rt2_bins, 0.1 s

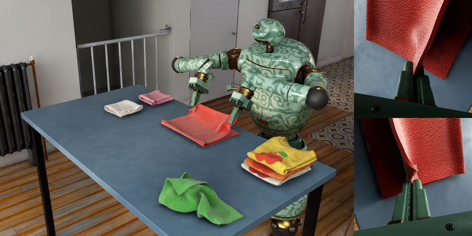R 560 -131 863, 53 22 -82, 84 0 55, 3. L 572 129 865, 56 -1 -83, -83 0 -56, 3. Base. Camera 1760 1159 1553, -59 -70 -40, -76 64 0

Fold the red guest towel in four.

0 124 127 123 125 123 127 248 124 127 123 128 124 128 255 128 128 128
